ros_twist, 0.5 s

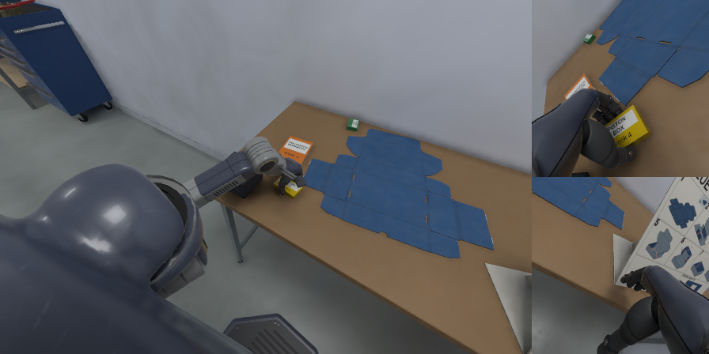R 343 -354 871, 0 0 -100, 100 0 0, 96, tips 15 -12 123, 21 106 124, 4 106 125, -13 107 122, -28 104 102. L 475 261 817, 0 0 -100, -100 7 0, 47, tips 16 -16 124, 21 -78 125, 4 -78 125, -13 -77 121, -28 -75 109. Base. Head 39 49. Camera 92 49 1356, 51 42 -75, 63 -78 0

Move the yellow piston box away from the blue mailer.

right_twist: {linear: {x: 0.000, y: 0.000, z: 0.000}, angular: {x: 0.00, y: 0.00, z: 0.00}}
right_gripper: {position: 0.096}
right_thumb: {thumb_x: 0.000, thumb_y: 0.000, thumb_z: 0.000}
right_index: {index_x: 0.000, index_y: 0.000, index_z: 0.000}
right_middle: {middle_x: 0.000, middle_y: 0.000, middle_z: 0.000}
right_ring: {ring_x: 0.000, ring_y: 0.000, ring_z: 0.000}
right_little: {little_x: 0.000, little_y: 0.000, little_z: 0.000}
left_twist: {linear: {x: -0.001, y: 0.000, z: 0.129}, angular: {x: 0.00, y: 0.00, z: 0.00}}
left_gripper: {position: 0.033}
left_thumb: {thumb_x: 0.000, thumb_y: 0.000, thumb_z: 0.000}
left_index: {index_x: 0.000, index_y: 0.000, index_z: 0.000}
left_middle: {middle_x: 0.000, middle_y: 0.000, middle_z: 0.000}
left_ring: {ring_x: 0.000, ring_y: 0.000, ring_z: 0.000}
left_little: {little_x: 0.000, little_y: 0.000, little_z: 0.000}
cmd_vel: {linear: {x: 0.000, y: 0.000}, angular: {z: 0.000}}
head: {pan: 0.00, tilt: 0.00}
